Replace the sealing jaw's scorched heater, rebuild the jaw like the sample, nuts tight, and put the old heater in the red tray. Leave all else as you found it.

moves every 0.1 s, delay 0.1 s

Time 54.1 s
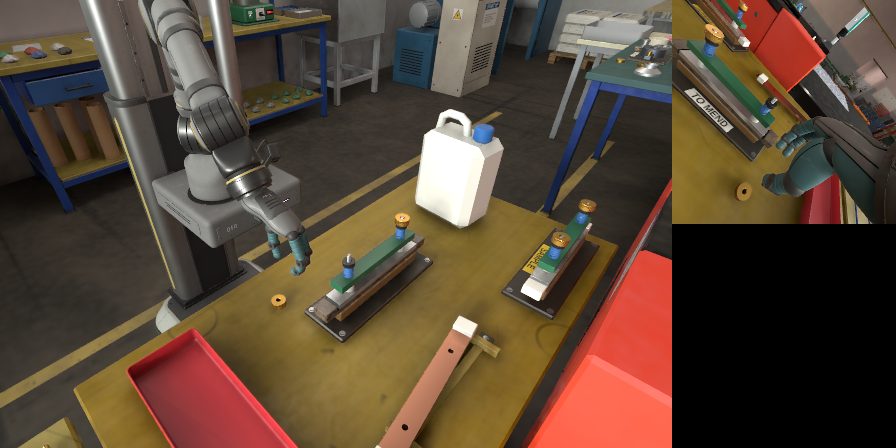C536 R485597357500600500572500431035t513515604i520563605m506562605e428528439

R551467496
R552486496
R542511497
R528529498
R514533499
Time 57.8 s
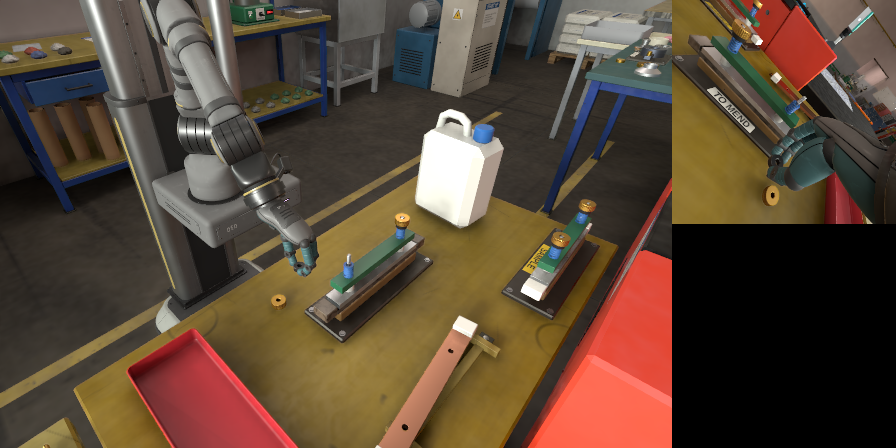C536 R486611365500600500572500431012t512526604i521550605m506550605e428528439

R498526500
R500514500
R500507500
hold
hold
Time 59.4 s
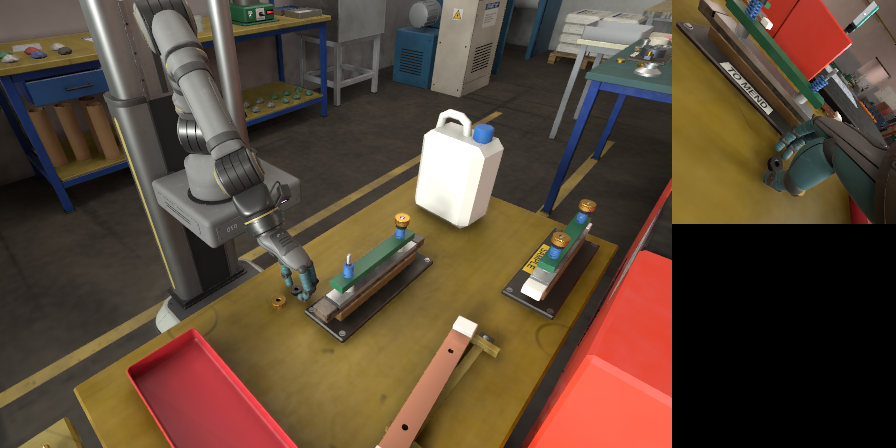C536 R485622365500600500572500431029t512518604i521561605m505558605e427530434

R502461499i499498500
R506449497
R514442493
R522442490
R533448486
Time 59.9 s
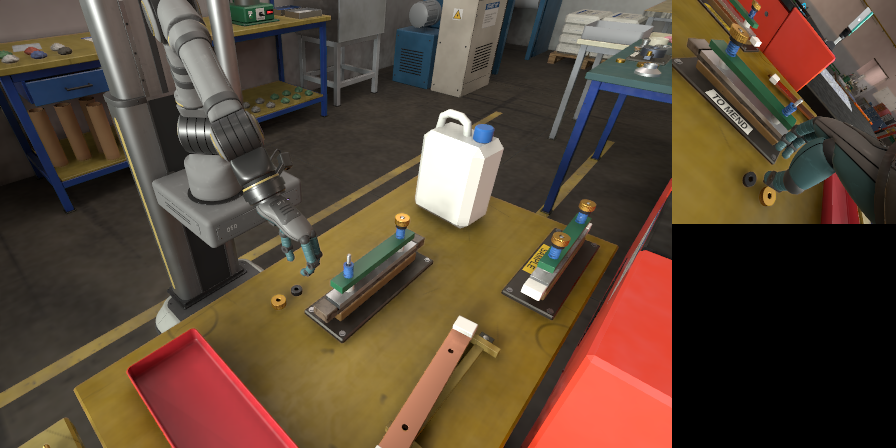C536 R488604364500600500572500431028t512519604i520561605m505560605e428528441

R540458482
R544475481
R541493482
R529514487
R516528493
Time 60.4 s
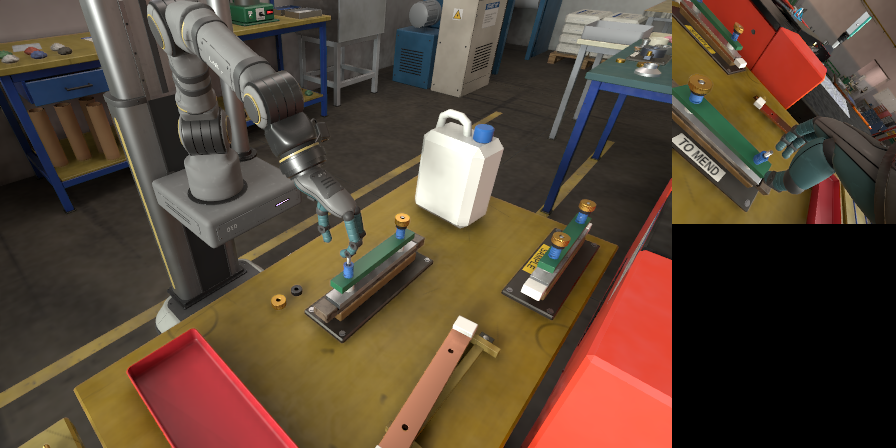C536 R504591357500600501572501431028t512519604i520561605m505560605e433531433

R506531497
R502525500
R500515500
hold
hold
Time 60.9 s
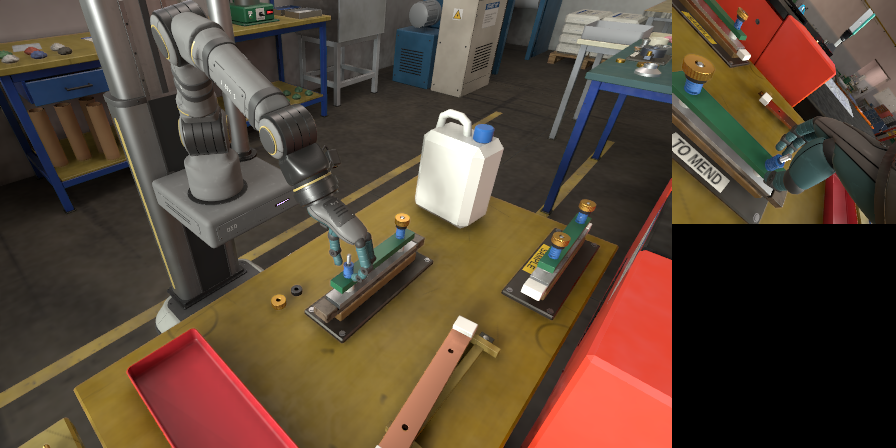C536 R507601356500600500572500431028t512519604i520561605m505560605e436534429

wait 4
R500499499
hold
hold
hold
Rt500505500i500496500m500495500
hold
Rt500505500
Rt500504500i500497500m500495500
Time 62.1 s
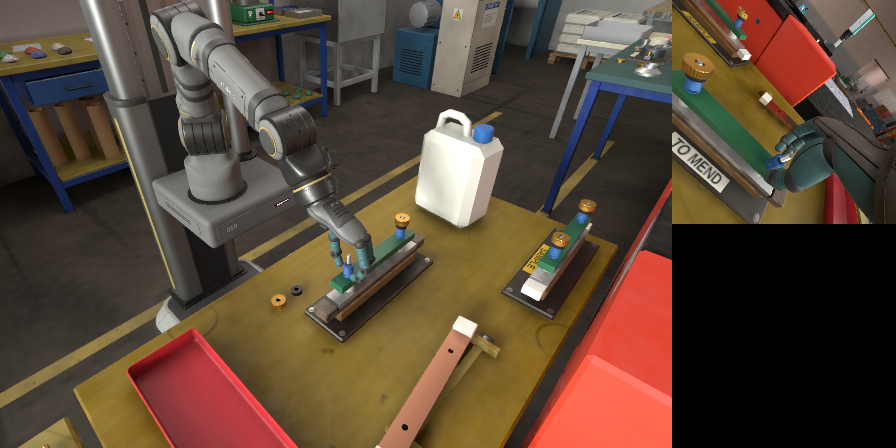C536 R507601356500600500572500431022t513522605i520558605m505557605e436534429

Rt500504500i500497500m500495500
Rt500504500i500497500
Rt500504500i500497500m500495500
Rt500505500i500497500m500495500
Rt500499500i500497501
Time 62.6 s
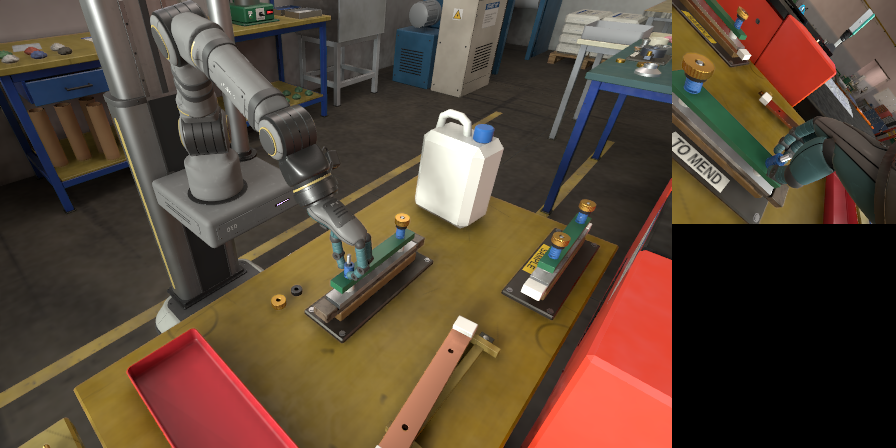C536 R507601356500600500572500431012t513527605i520554605m505550605e436534429

Ri500496501m500501500
Ri500495500
Ri500493499
Rt500507499i500497499m500497499
Rt501514496i499496498m500494497
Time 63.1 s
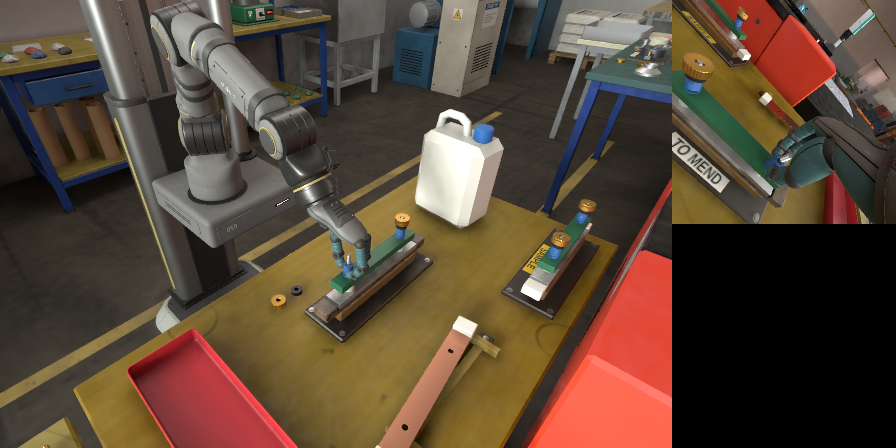C536 R507601356500600500572500431012t512525605i520549606m505550606e436534429

Rt502519493i498494497m500491496
Rt503518494i498492497
R500494499t502511496i499493497m500495498
R500483499
R500470499t502511497
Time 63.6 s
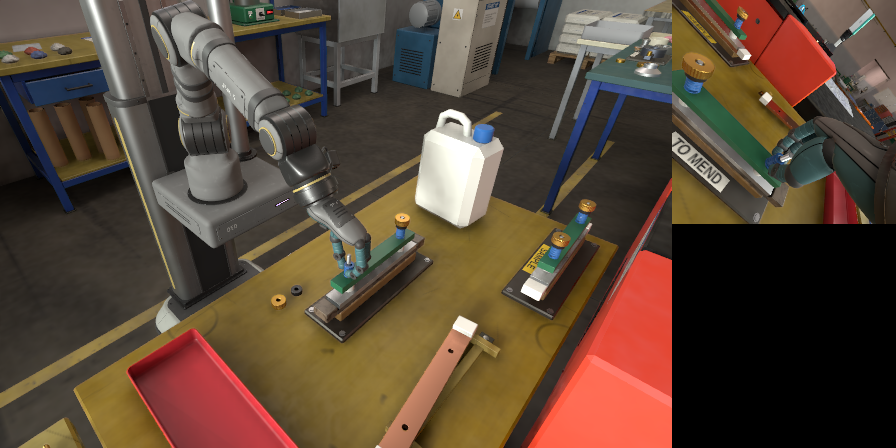C536 R507601356500600500572500431007t512528604i520550606m505547605e436534429

R500461500i498493498
R497464503
R491477510
R483499519
R475521527
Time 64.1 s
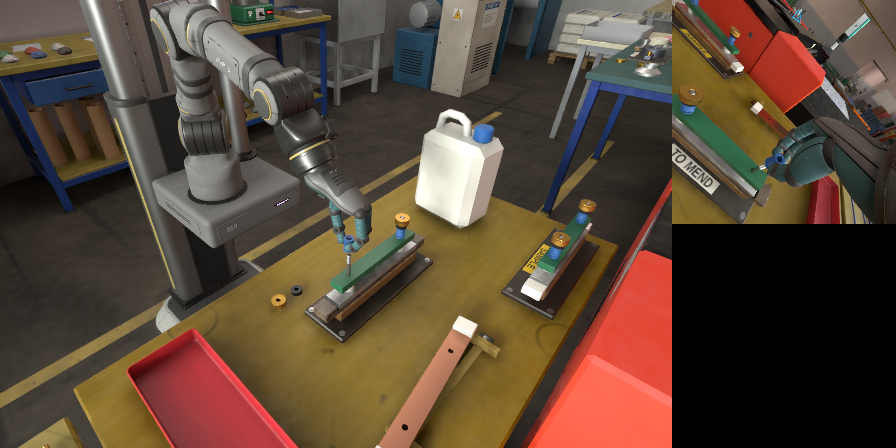C536 R506588357500600500572500431008t513528605i520550606m505547605e435532432

R471539532
R470550532
R475556527
R481559520
R488553512
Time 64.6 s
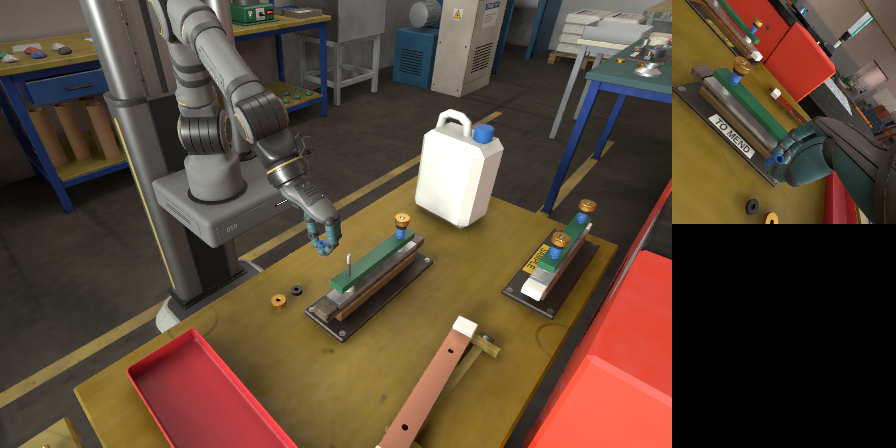C536 R495603369500600500572500431008t513528605i520550606m505547605e431527443

R494542506
R498527502
R499516500
hold
R500503499
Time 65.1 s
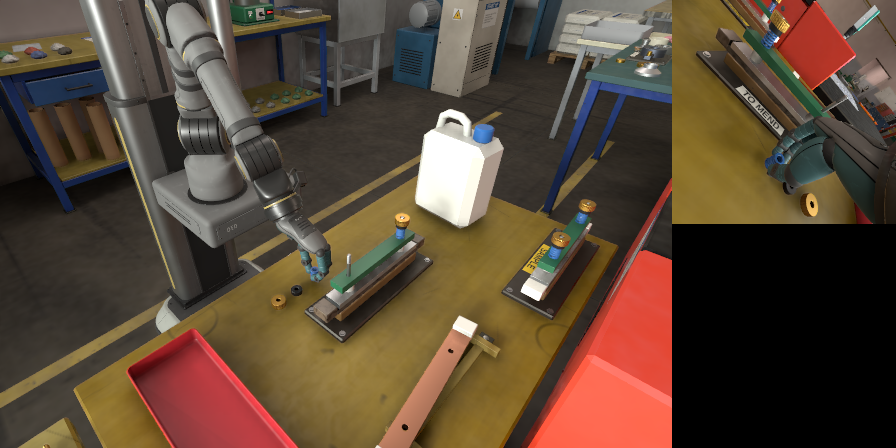C536 R492620372500600500572500431008t513528605i520550606m505547605e431529438

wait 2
R500500500
hold
Rt501509497i499494498m500497499
Rt500503499i500498499m500499499
R500501500t500499500i500501500m500501500
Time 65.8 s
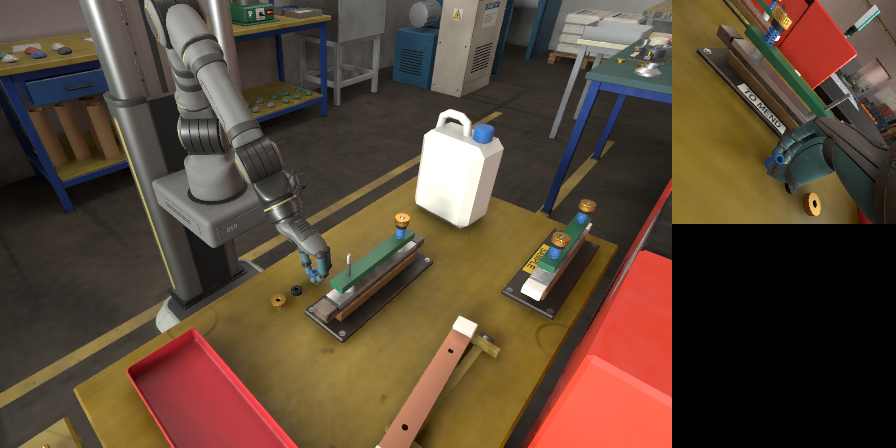C536 R492620372500600500572500431008t513528605i520550606m505547605e431529438

Rt500499500i500502500
Rt500498500i500502500m500502500
R500500499t500498500i500503500m500503500
R500499499t500495500i500505500m500507500
R500498499t500490500i500510500m500512501
R500496500t500490500i500510500m500513501
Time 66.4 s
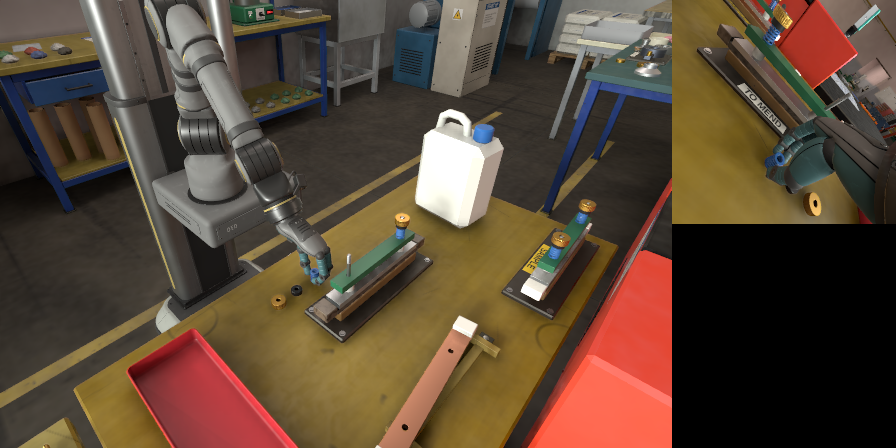C536 R492621372500600500572500431015t513524605i520554606m505551605e431529438

R500486500
R501474500500501500500m500505500
R507459501500506500500
R515450503500513500500
R528449506500518500500
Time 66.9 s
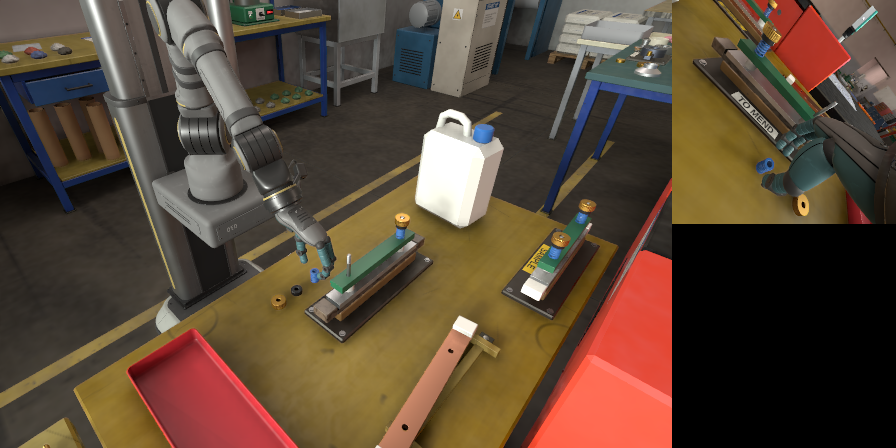C536 R492613372500600500571500430036t513515605i520564606m506564605e431527442

R539453508500522500500
R548461510500523500500
R554467510499524500500e518507484
R558475511499524500500
R559482511499524499500
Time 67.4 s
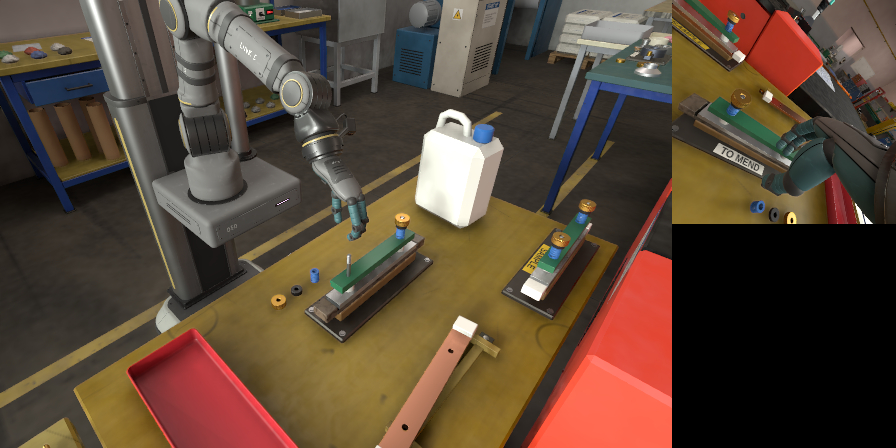C536 R508595376499600501548501412037t513515605i520564606m506564605e435527446

R552494510499521499500
R542506509499518499500
R526514506500512500500
R513517503500506500500
R503512500
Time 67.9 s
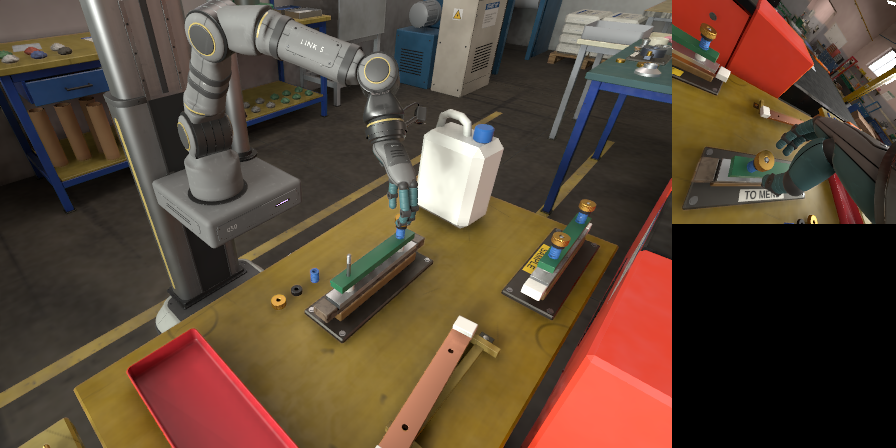C536 R529593380500600500521500402037t513515605i520564606m506564605e449534436

hold
hold
hold
hold
Rt500507500i500494500m500495500
hold
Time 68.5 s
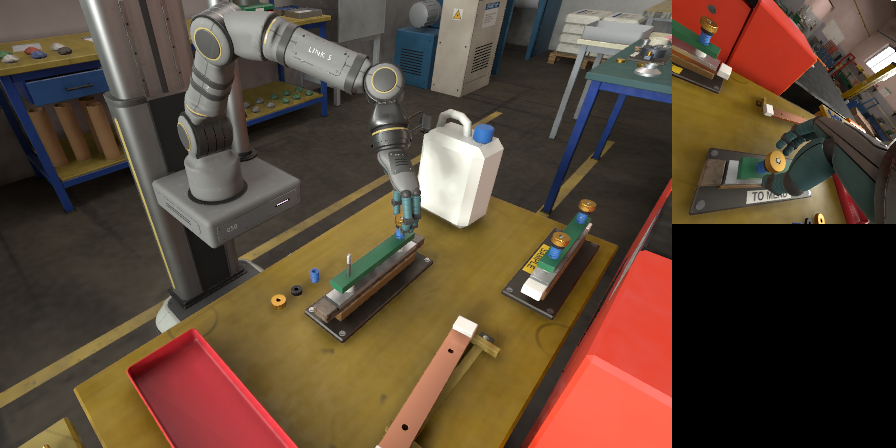C536 R530596380500600500520500402037t513515605i520564606m506564605e451535436

R500500500i500494500m500495500
Rt500506500i500494500m500495500
Rt500505500i500494500m500495500
Rt500500499i500494500m500495500
Ri500498500m500494500
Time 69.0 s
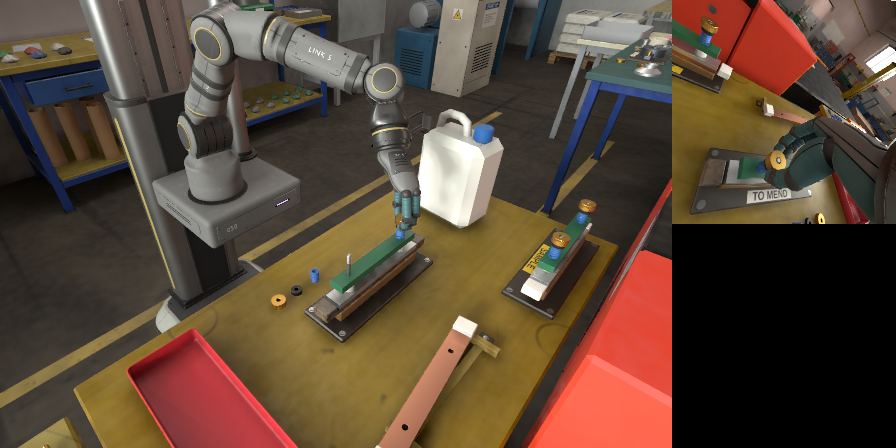C536 R530596380500600500520500402022t512522605i520556606m505557606e451535436

Rt500499499m500494499
Rt500501500i499496499m500499499
Rt501509498i499493498m500498498
Rt502516496i498490497m499495497
Rt502520494i498488496m499492496
R500499499500492500500
R500499499500477500500m500493497
R500499499500462500500m500493498
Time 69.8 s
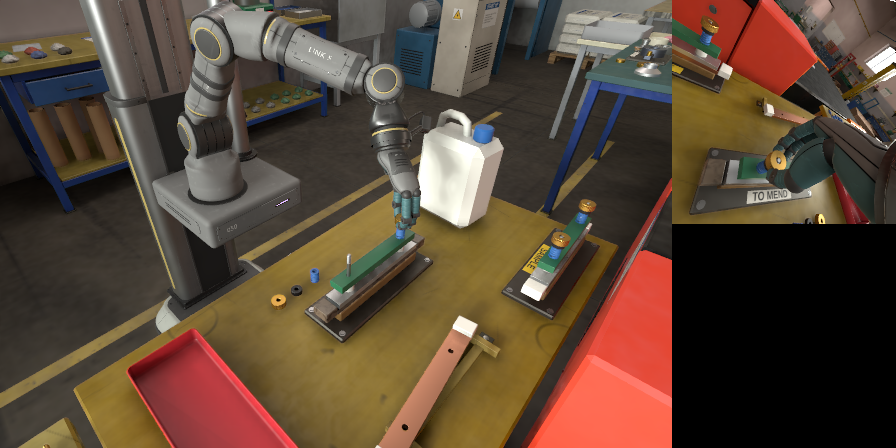C536 R530596380500600500521500402017t512523604i520553606m505552604e450535436

R500499500500454500500
R500499500500452499500
R499500500500452499500
R499500500500451500500e476511466
R499500500500451500500
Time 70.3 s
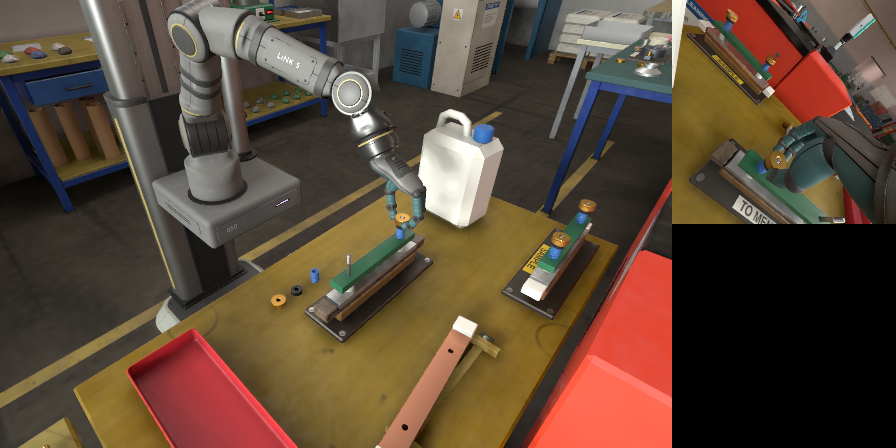C536 R530596380500600500574500432017t512523604i520554606m505552605e441533433

R499499500500459499500
R499499500501474499500
R499499500
hold
hold
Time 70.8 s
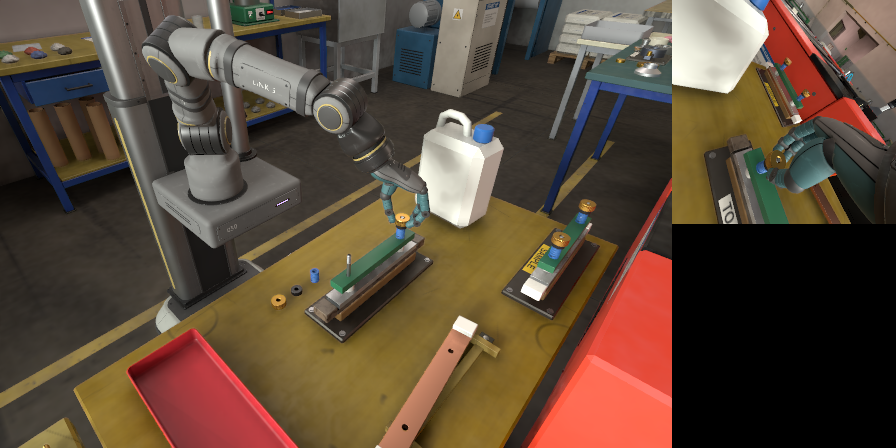C536 R530596380500600500597500476017t512523604i520554606m505552605e435539420

hold
R510499494t502513497i498490497m500495498
R519498488t501504499i499497499m500498499
R523498486t500501500i500501500m500501500
R521500488t500505499i501506501m500505501
